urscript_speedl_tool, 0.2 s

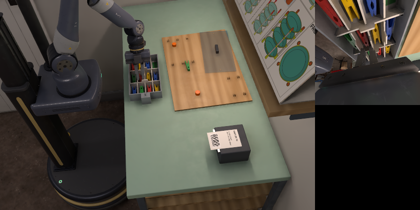R -162 1035 1016, 3 90 -43, 100 0 6, 13. Base. Camera 1922, -6 77 63, 100 8 0

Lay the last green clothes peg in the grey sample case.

speedl(in_tool([-0.028, 0.036, -0.068, 0.01, 0.09, 0.00]), a=5)
rq_move(224)
set_base([0.000, 0.000, 0.00])
